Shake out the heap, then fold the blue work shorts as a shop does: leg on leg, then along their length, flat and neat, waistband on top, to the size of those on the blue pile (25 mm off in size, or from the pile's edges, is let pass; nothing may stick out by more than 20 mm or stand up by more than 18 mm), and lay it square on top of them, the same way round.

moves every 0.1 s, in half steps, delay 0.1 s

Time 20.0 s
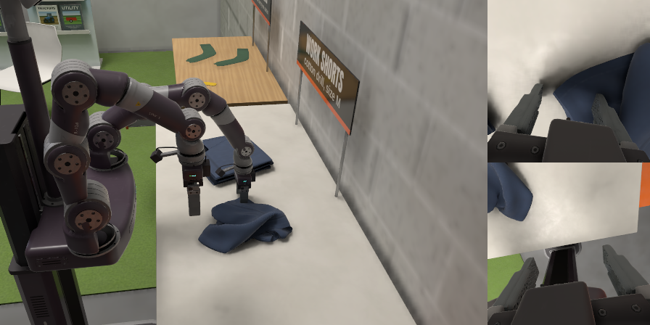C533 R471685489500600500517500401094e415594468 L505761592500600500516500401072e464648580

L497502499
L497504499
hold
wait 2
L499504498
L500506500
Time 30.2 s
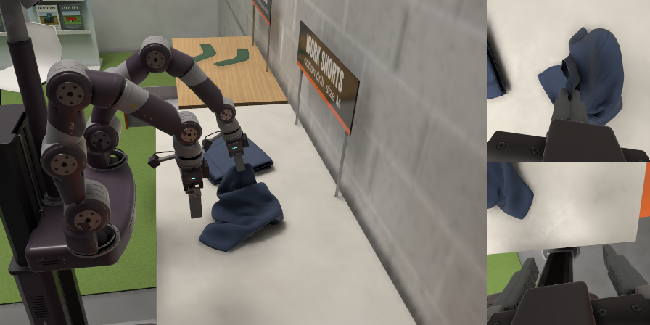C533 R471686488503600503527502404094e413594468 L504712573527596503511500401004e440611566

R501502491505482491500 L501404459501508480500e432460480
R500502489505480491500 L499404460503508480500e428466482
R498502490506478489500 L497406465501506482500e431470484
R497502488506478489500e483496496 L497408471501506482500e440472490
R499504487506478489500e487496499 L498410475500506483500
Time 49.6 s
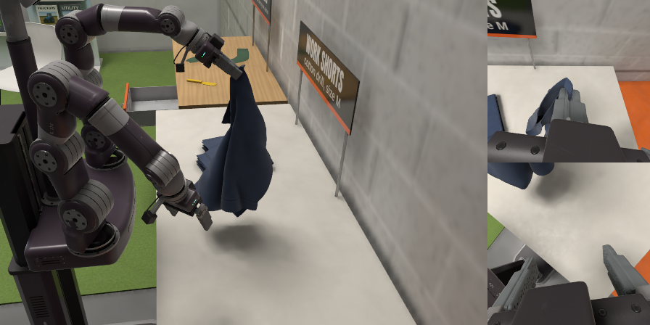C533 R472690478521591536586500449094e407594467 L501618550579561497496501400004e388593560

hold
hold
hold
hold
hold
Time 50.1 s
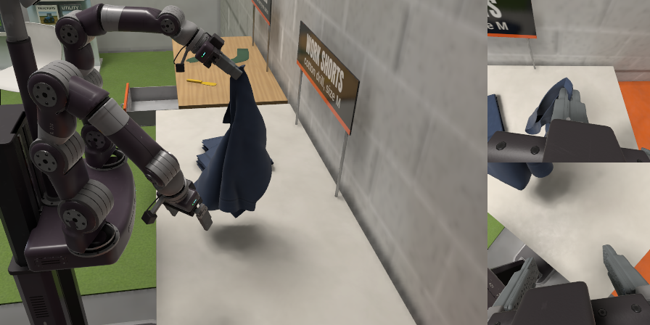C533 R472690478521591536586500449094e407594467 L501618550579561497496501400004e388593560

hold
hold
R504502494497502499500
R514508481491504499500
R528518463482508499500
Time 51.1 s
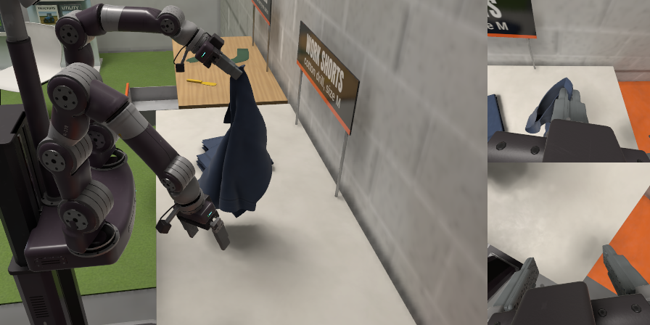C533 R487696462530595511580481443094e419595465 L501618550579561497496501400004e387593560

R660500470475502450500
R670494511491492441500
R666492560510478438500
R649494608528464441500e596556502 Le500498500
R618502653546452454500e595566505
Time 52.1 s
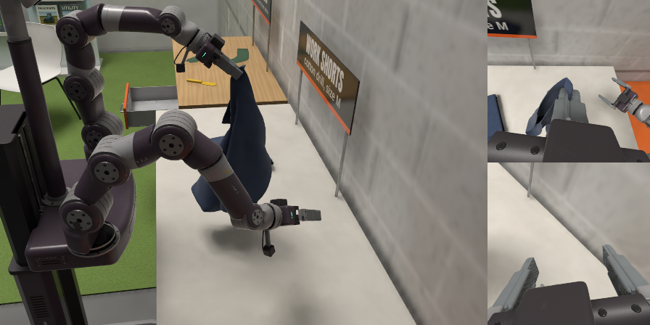C533 R548703500566543562575450456094e468623464 L501618550579561497496501400004e387593560

R415558579541436531500
R408556554533442534500
R408552533525448535500
R418544516520458533500
R434532507513466527500
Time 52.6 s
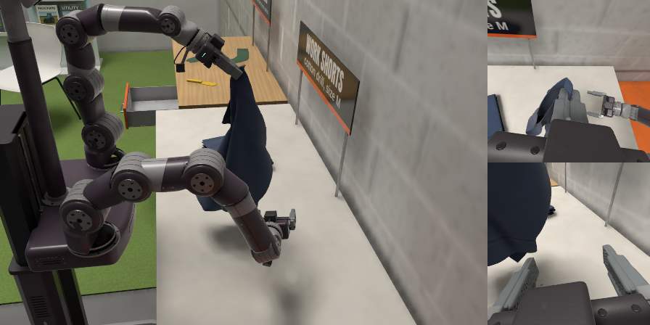C533 R528718519513527595598485490094e482645464 L501618550579561497496501400004e387593560

R451522502507476519500
R470510501503486512500
R487502501
hold
hold
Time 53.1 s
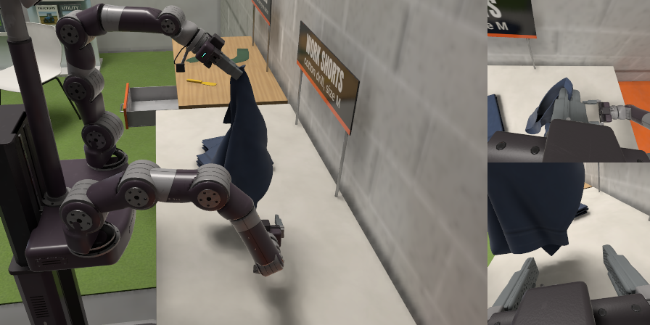C533 R518723520492521597600500508094e485654463 L501618550579561497496501400004e387593560

hold
hold
hold
hold
hold
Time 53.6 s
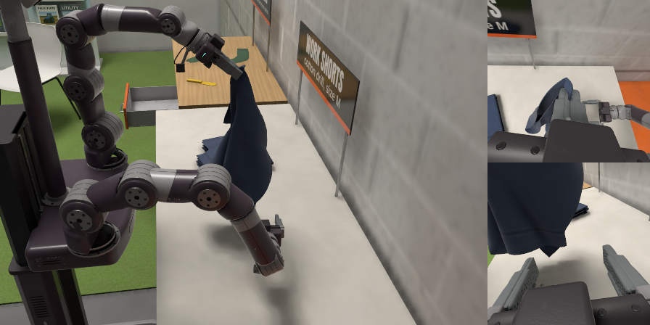C533 R518723520492521597600500508094e485654463 L501618550579561497496501400004e387593560

hold
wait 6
L496498500499502498500
R496498500500498500500
R494498500502496499500 L496498500500504500500
R496498500502496499497 L496496500500504500500
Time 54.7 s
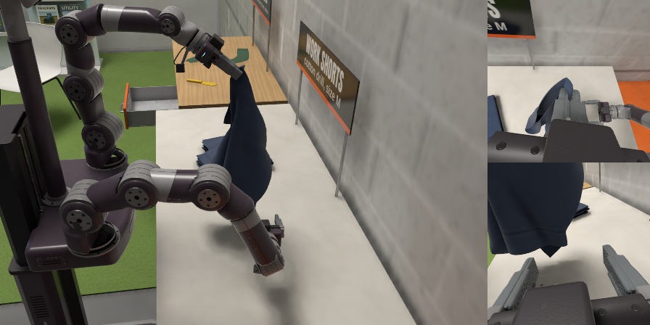C533 R518723520491521597600500509094e485654463 L501619550579561496495500400004e387593560

R496498500500496500500 L496496500499504498500
R494498500500496500500 L494498500499504498500
R494498500500496500500 L494498500499506498500
R494500500500496500497 L494498500500506500500
R494500500500494500500 L494496500500506500500
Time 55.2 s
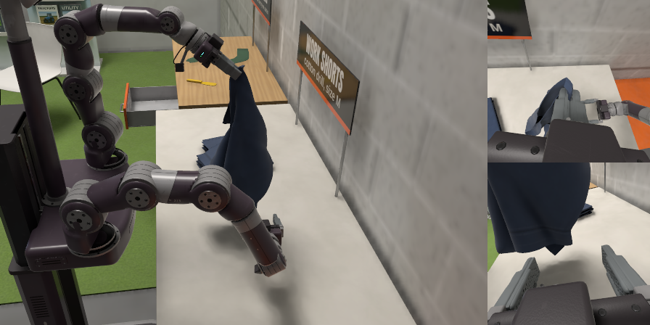C533 R517723520488520597599500513088e485655463 L500618550579560492490500400004e386593560

R493498499500494500500 L495496498499506498500
R493496499500494500500 L493498499499508498500
R491498499500494500500 L494498500499508498500
R492498501500492500500 L494496500499508498500
R492498501502492499497 L493496499499508498500
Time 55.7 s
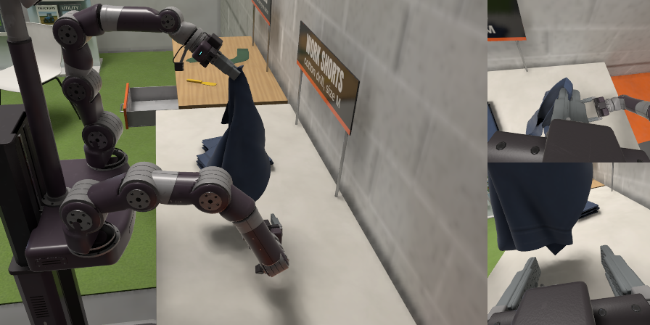C533 R516723520482520596598501518088e486656464 L500619550579560487484500401004e385593560

R494498500502494499500 L493496499499508498500
R493498499500494500500 L493496499499508498500
R491498499500492500500 L492498501499508498500
R491498499500492500497 L492498501499508498500e499494498
R491498499500492500500 L493498499499508498500e499494498
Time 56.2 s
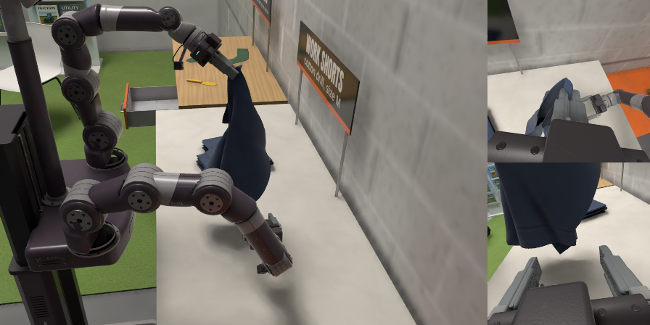C533 R514723519476520595597500525082e486657464 L499618550579559481477499403004e384593559

R491498499502492499500 L493498499499508498500e501496497
R492498501502492499500 L493498499500510500500e501500497
R492498501500492500500 L491496499500510500500
R491498499500492500500 L491496499499510498500
R491498499500492500497 L491498499499508498500
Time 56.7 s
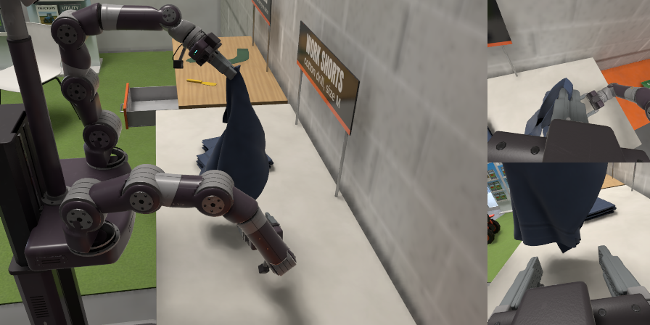C533 R513723520469519593595500532082e487659465 L497618549577558474469499405004e384592559

R491498499500492500500 L493498499499508498500
R491498499500492500500 L493496499499510498500
R493498499502492499500 L494496500499510498500
R493498499502492499500 L492498501499508498500
R491498499500492500500 L491498499499508498500
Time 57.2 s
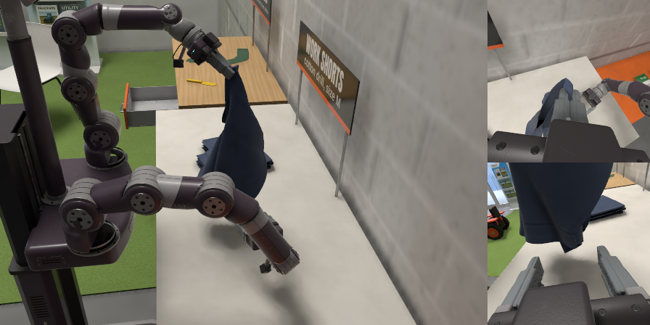C533 R511723519462519591592500539079e487661466 L496618549576557468461499408004e384592558

R491498499500492500496 L491496499499510498500
R491498499500492500500 L493496499499510498500
R491498499500494500500 L493498499499508498500
R491498499500494500500 L493498499499508498500
R491498499502492499500 L491498499499508498500
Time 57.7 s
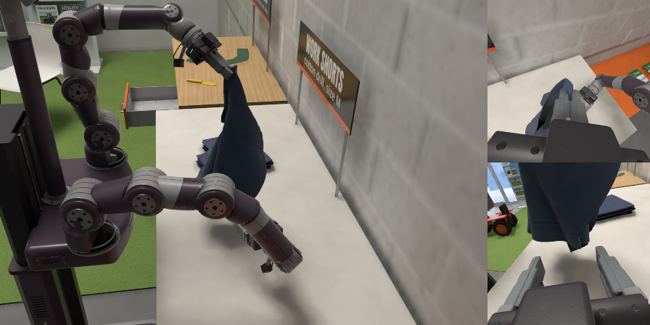C533 R509723519456519588589500545075e488662466 L495618549573556462454499411004e385592558

R493498499502492499500 L494498500500508500500
R494498500500494500497 L494498500500508500500
R494498500501494502500 L493498499499508498500
R493498499500494500500 L493498499499506498500
R493498499500494500500 L494498500499506498500
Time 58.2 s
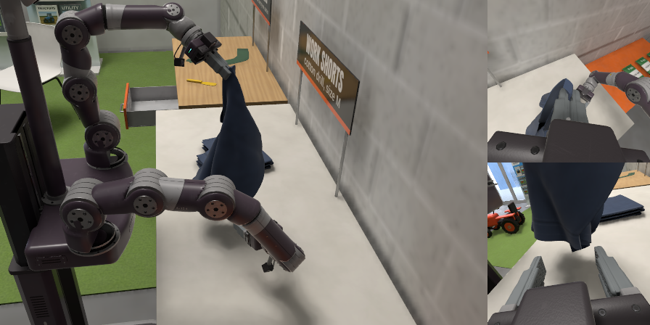C533 R508723519450518585586500550072e488664467 L494619549571555456448500415004e386592557

R493498499500494500500 L493498499499506498500
hold
R496498500502496499496
R493498499502496499500
R493498499500496500497 L497498499
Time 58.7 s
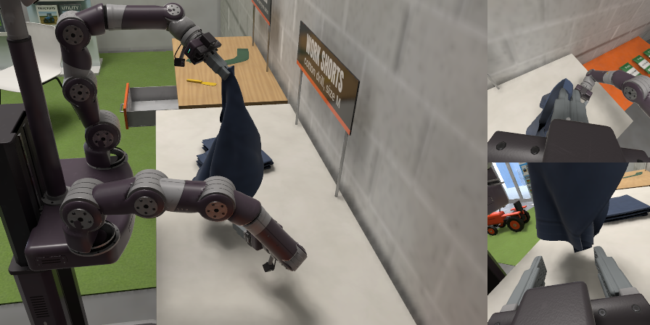C533 R507723519447518583584499554068e488666468 L493619549570555454445500416004e386592557

R496498500500496500500
R496498500 L497498499500502500500
R496498500500498500500 L497500499
R497496499500498500500 L496500500499502498500
hold
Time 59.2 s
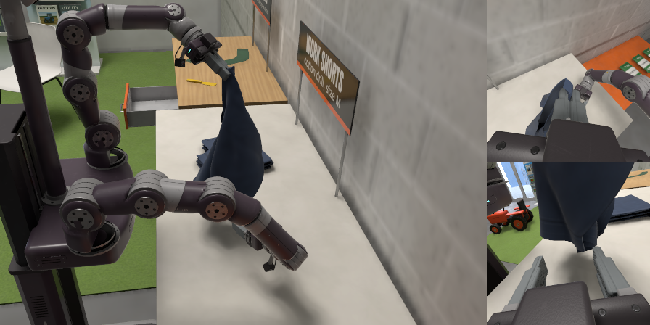C533 R506723518445518581583500556067e488666468 L494619548569555453444500417004e387592558

R498498501
L497498499
hold
hold
hold
hold
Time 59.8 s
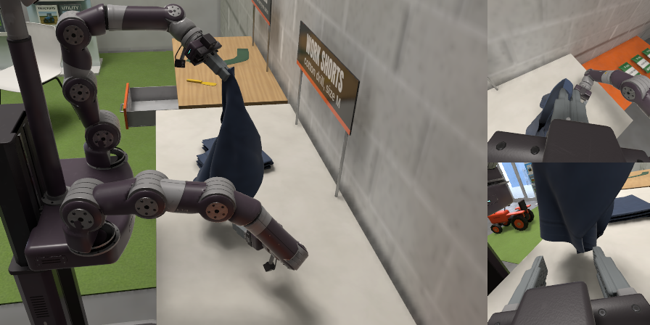C533 R506723518444517581582500557067e488667469 L493619548570554453444500417004e386592557

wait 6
R495500509500500500497
R492502518500500500496
R490502530
R488504535
R486504536
R486504536500500500497
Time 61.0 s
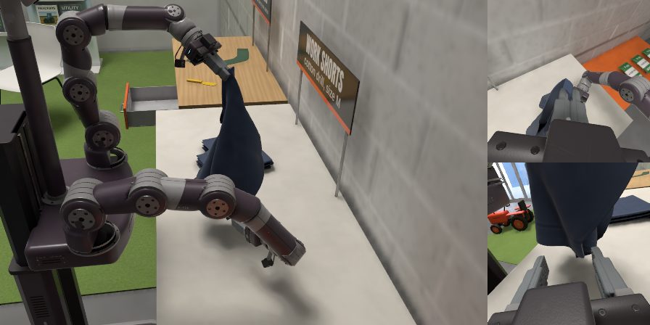C533 R505724524444517581582500557063e488667472 L493619548570554453444500417004e386592557

R486504536
R482506535
R479506534
R477506533
R481504527
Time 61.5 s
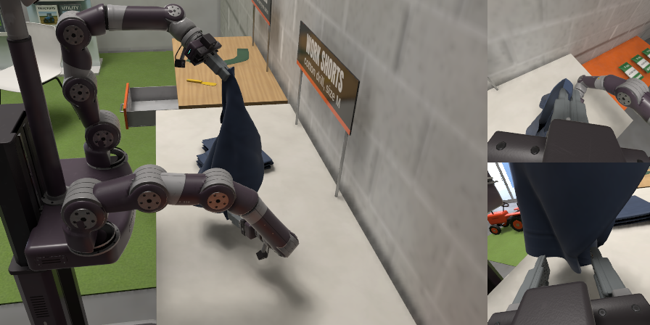C533 R501726534444517581582500557060e487666478 L493619548570554453444500417004e386592557

R485504521500500500497
R491502510
hold
hold
hold
hold
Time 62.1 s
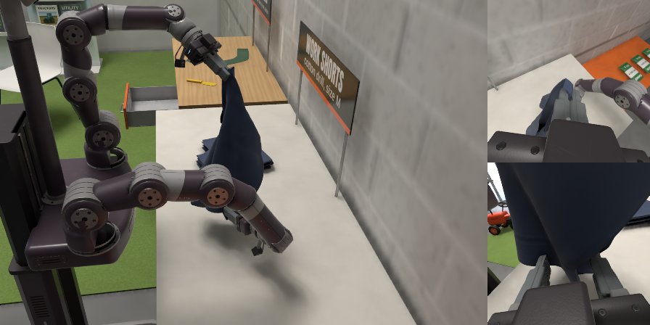C533 R498727538444517581582500557057e486666481 L493619548570554453444500417004e386592557

R498498501
R498498501499500498460
R497498499499500498460
R497498499500500500460
R497498499500500500491
R498498501500500500495
hold
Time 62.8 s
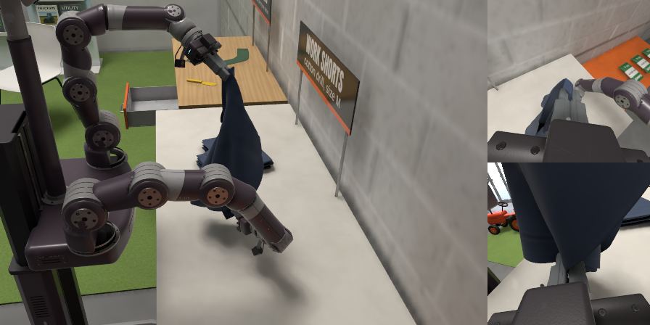C533 R498727538444518581582500557008e486665481 L493619548570554453444500417004e386592557

hold
hold
hold
hold
hold
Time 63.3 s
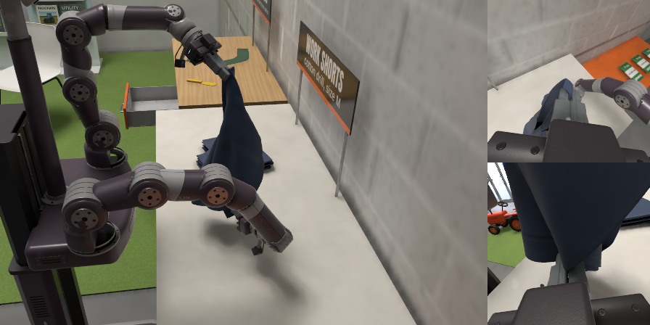C533 R498727538444518581582500557007e486665481 L493619548570554453444500417004e386592557

hold
hold
hold
hold
hold
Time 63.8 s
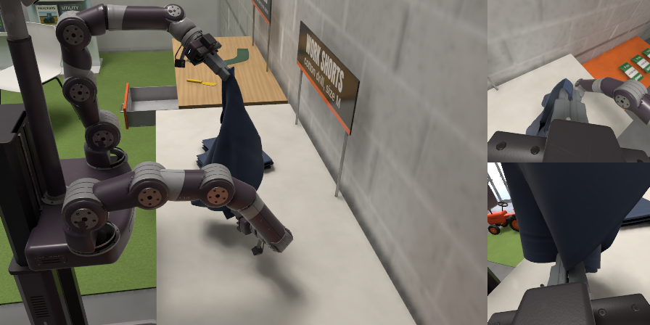C533 R498727538444518581582500557007e486665481 L493619548570554453444500417004e386592557

hold
hold
hold
hold
hold
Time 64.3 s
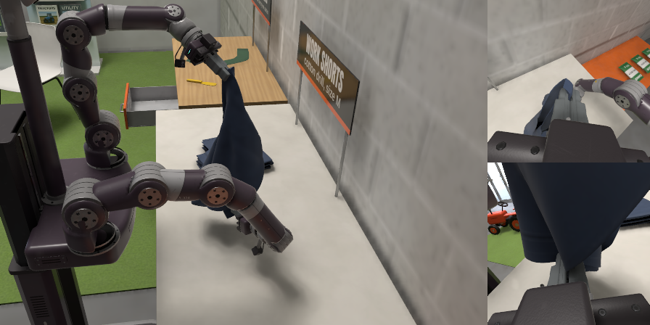C533 R498727538444518581582500557007e486665481 L493619548570554453444500417004e386592557

hold
hold
hold
hold
hold
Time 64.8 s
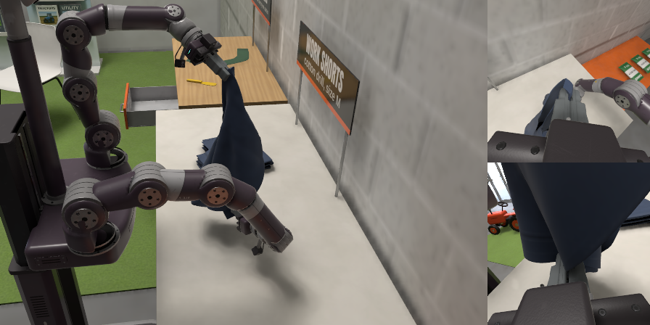C533 R498727538444518581582500557007e486665481 L493619548570554453444500417004e386592557

hold
R496490500500504504500 L507494508499496498500
R493480499497508508500 L519494516499490496500
R491472499494510511500 L532496522499486496500
R489468500493510516500 L538498524500482494500
R487462501492512518500 L544498530500478494500e522492506
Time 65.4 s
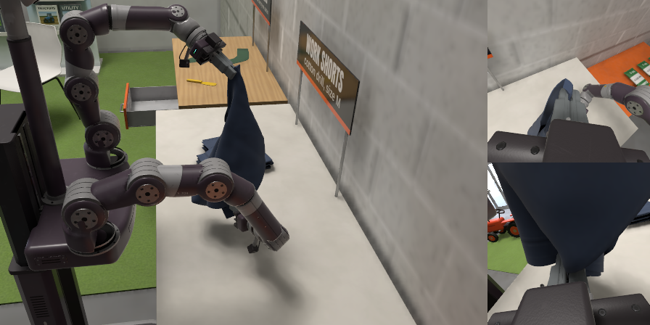C533 R497723538448517584585507552007e486661481 L499619552574553458450500413004e389592558

R487458501490514519500 L549498532497476493500
R487454501491516521500 L555498534496476491500
R485454500492516523500 L556500538498474490500
R485450500490518523500 L559498541499472492500
R485448500490518523500 L559498541499472492500
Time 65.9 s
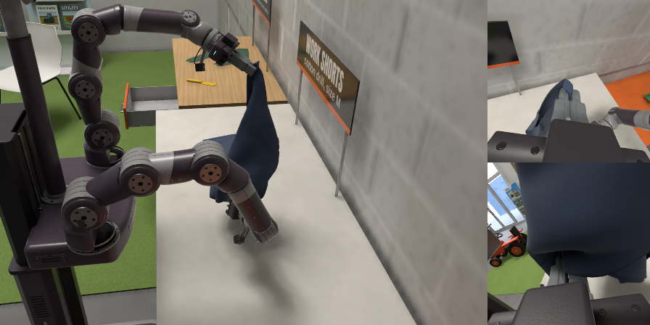C533 R494712539458515590589527537007e483647479 L514619561584547474470501405004e396591560

R485448500490518523500 L558498542498472490500
R485448500490518523500 L556498542498474490500
R485448500488518524500 L551498542499476492500
R487450499491518525500 L548498539499478492500
R487450499493516525500 L543502537500480494500
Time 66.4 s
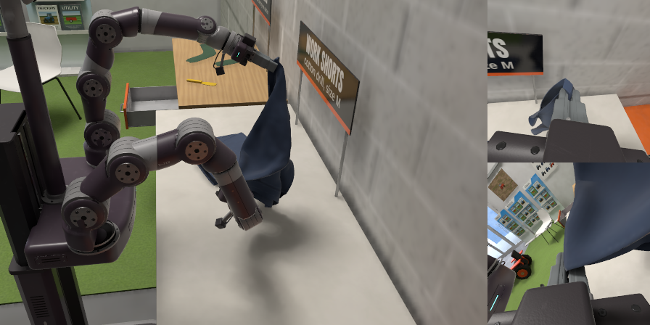C533 R490699539471516594585549517007e475631477 L529620572591542493492500400004e407592562

R488450498494516524500 L538506536499482496500
R487446499495516526500 L536514537500484500500
R486442497498518527500 L535522540501486502500
R486438497499518529500 L534532542501486502500
R486436497499518530500 L532540543499486503500
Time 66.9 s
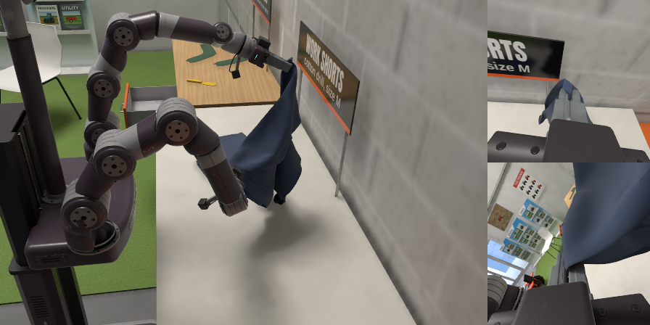C533 R488685538484515597573569501007e466618476 L540624582591542505506500400004e418595565

R486434497497518531500 L531548546499486503500
R486436497497520531500 L531552546501486502500
R487436499499520530500 L531554544501486502500
R488438496499518529500 L527556541501488502500
R488442496498516527500 L525554540501490502500
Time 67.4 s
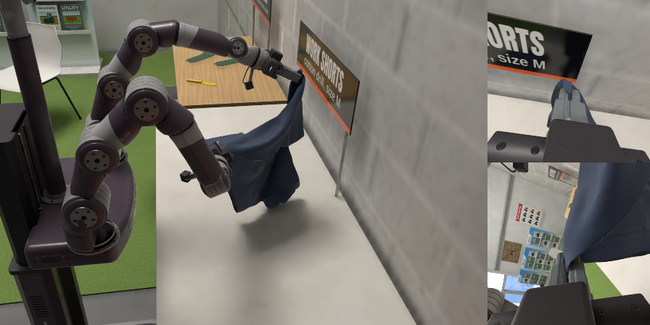C533 R485669538498514599549586489007e450604473 L549638594588545516518500402004e430600568

R488446496500516526500 L522552539501490502500
R490452497500514522500 L520546533500492500500
R490458497499512518500 L516538528500492500500
R492466497500510515500 L512530523
R492474497500508511500 L509522516500496500500
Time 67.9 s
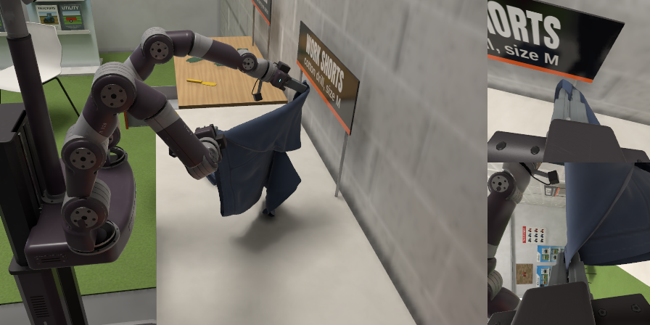C533 R483656538508517598529594482007e435596471 L555651603586547522525500403004e440606572

R495486498 L504510509
R497494497 L500502504500498500500
R499496496500500500500
hold
R497498497
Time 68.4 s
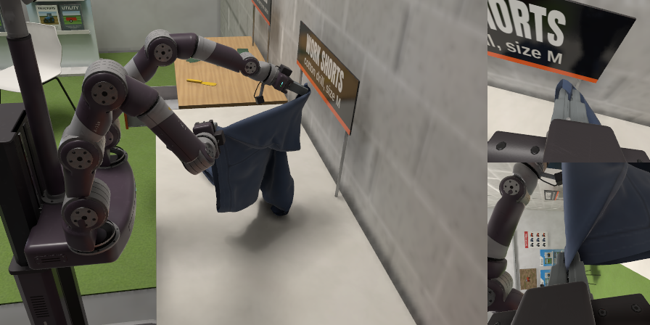C533 R482654537509517598524595481007e431594470 L557654604585547523526500404004e442608573

hold
hold
hold
hold
hold
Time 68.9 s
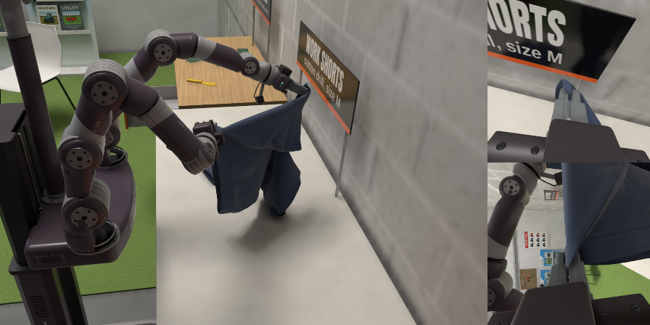C533 R482654537509517598524595481007e430594470 L557654604585547523526500404004e442608573

hold
hold
hold
hold
hold
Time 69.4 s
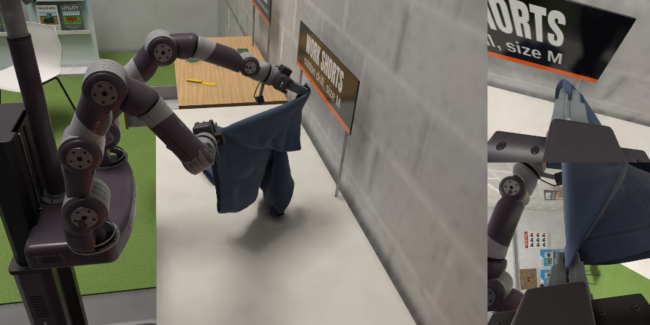C533 R482654537509517598524595481007e430594470 L557654604585547523526500404004e442608573

hold
hold
hold
hold
hold
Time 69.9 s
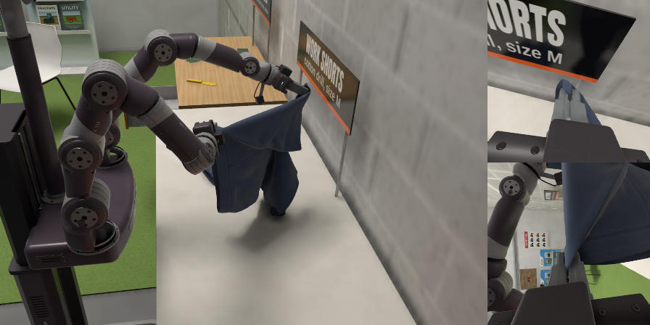C533 R482654537509517598524595481007e430594470 L557654604585547523526500404004e442608573

hold
hold
hold
hold
hold
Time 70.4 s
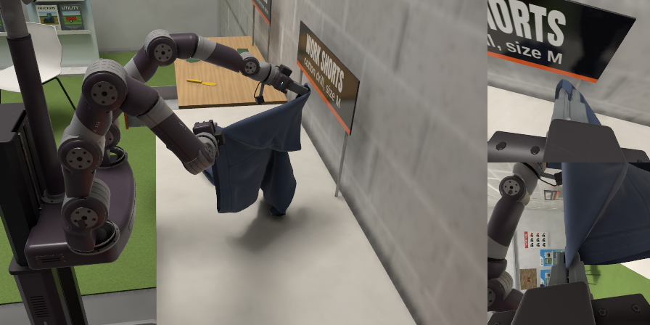C533 R482654537509517598524595481007e430594470 L557654604585547523526500404004e442608573

hold
hold
hold
hold
hold
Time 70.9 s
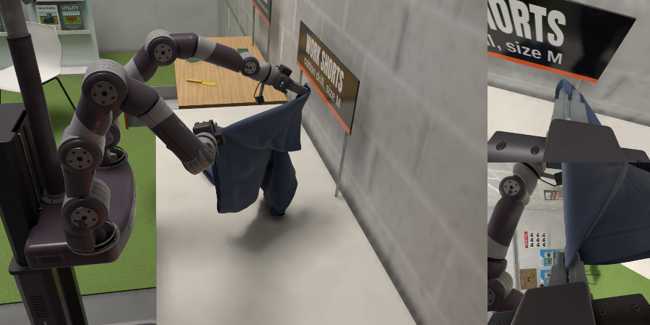C533 R482654537509517598524595481007e430594470 L557654604585547523526500404004e442608573

hold
hold
hold
hold
hold
hold
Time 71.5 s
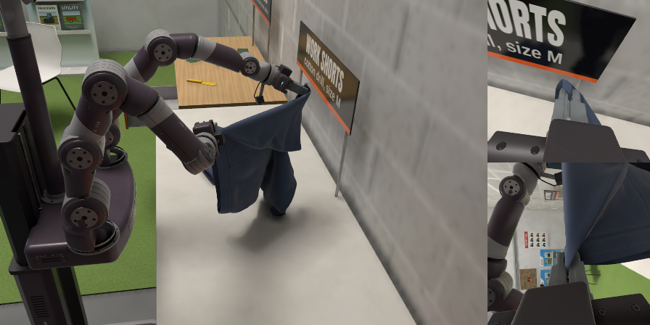C533 R482654537509517598524595481007e430594470 L557654604585547523526500404004e442608573

hold
hold
hold
hold
hold
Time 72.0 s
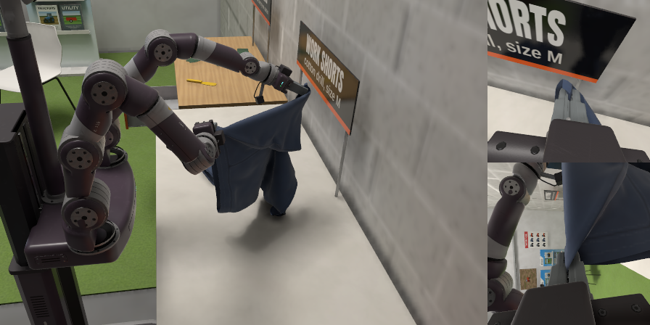C533 R482654537509517598524595481007e430594470 L557654604585547523526500404004e442608573

hold
hold
hold
hold
hold
hold
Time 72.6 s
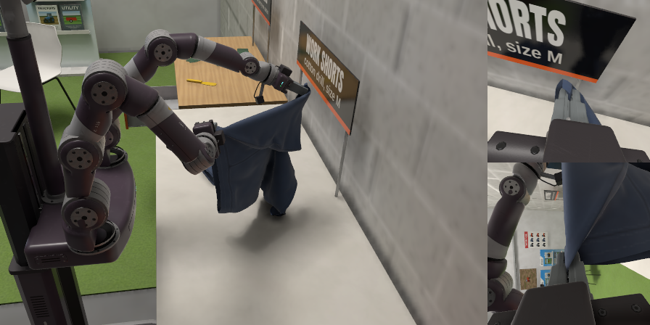C533 R482654537509517598524595481007e430594470 L557654604585547523526500404004e442608573

hold
R498510494e493514499 L498506494500500500500e501516497
R496522491497502499500e499516498 L500518489501500502500
R496532484496502500500 L500532483500502504500
R499538481494504500500 L501536480500504506500
R498548479494504500500 L501548476499504507500
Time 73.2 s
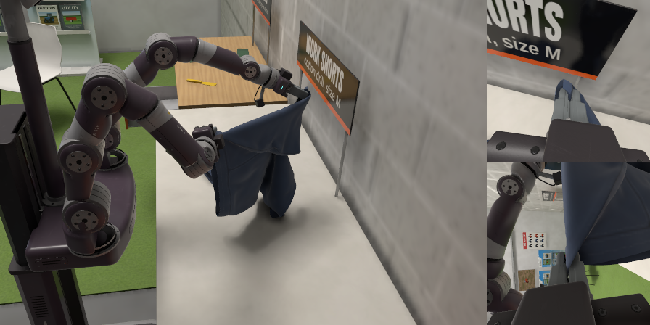C533 R482658536510519598524595479007e431596470 L557657602584549522526500403004e443611572

R497550477494504500500 L504550473499502507500
R498548475492504501500 L503550471499502507500
R498546473491506499500 L502548467499504507500
R498544468491506499500 L501546465499506507500
R498542464491504499500 L501546461499508507500
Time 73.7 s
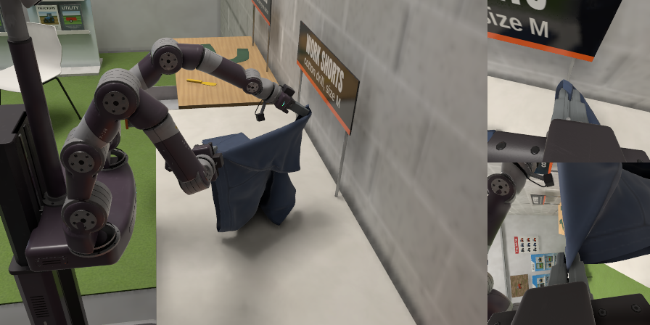C533 R482671530514525596522593472007e437599469 L558671595582555519522500403004e447614571

R499542455491504499500 L505546453500510506500
R503540447489506500500 L504546447500510504500
R503538443489506500500 L504546440500510504500
R503540438489506500500 L503546436499510507500
R504540436489506500500 L504546434499512507500
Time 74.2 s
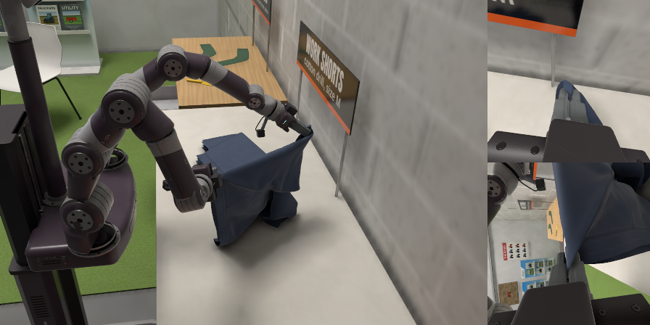C533 R483682518518533593521591464007e442602465 L559683583579559512514501401004e451618567

R504540434487504501500 L502550435499512507500
R504540434487504501500 L502550435500512506500
R503540436488506498500 L502548435500512506500
R502538441490506497500 L501546439500510506500
R501538444491504499500 L500548442498510505500
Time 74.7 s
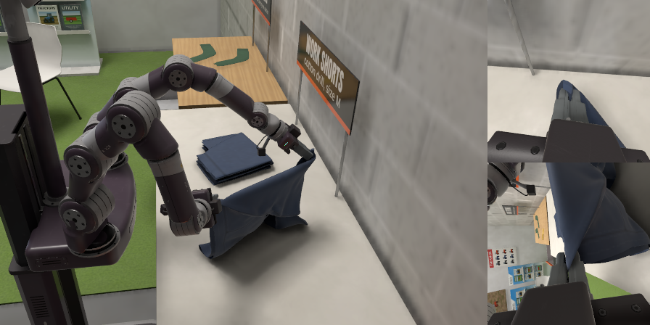C533 R485694501522541588520587455007e447606456 L561696566576565504504501400004e456624562

R500542446490504502500 L500550442500510504500
R501544448490504502500 L499552444500510506500
R499546449491504499500 L499554444500510506500
R499548449491504499500 L498556442500508506500
R499550449492504501500 L498558441500508506500
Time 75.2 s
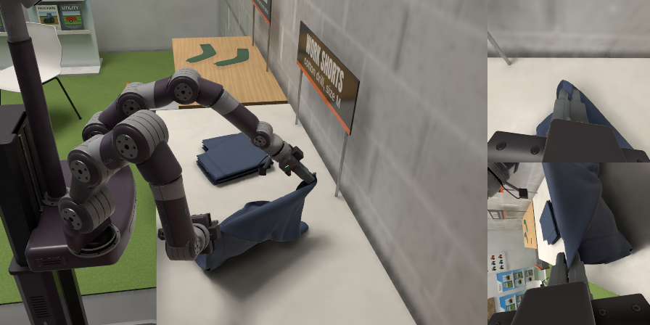C533 R485705487525548584518583448007e452612445 L561710551572569497495501400004e461632556

R499550449492504501500 L495558444500510506500
R500550451492504501500 L495558446500510506500
R498548451491504499500 L496556448500510504500
R497544456494504500500 L496552452500508504500
R497542460494504500500 L495548455500508504500
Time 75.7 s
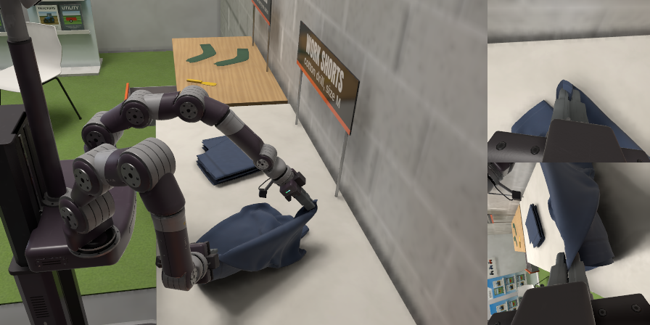C533 R486719473527553581516580442007e456621434 L562726536567574492487501401004e466643549

R497536465494504500500 L494542459500506504500
R496530469494502500500 L495538465501506504500
R497524477 L496528474501504502500
R498518484496502500500 L497520482500504500500
R499508492 L496510491
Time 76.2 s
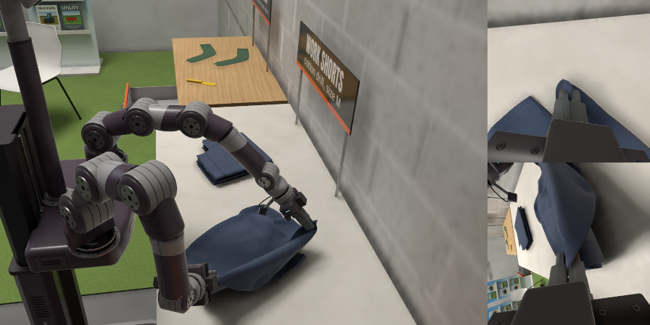C533 R486729464528556578514578439007e457628427 L561737526564576489482501402004e469652544

L497500497
L498496501498500501500
hold
L498498501500500500500
hold
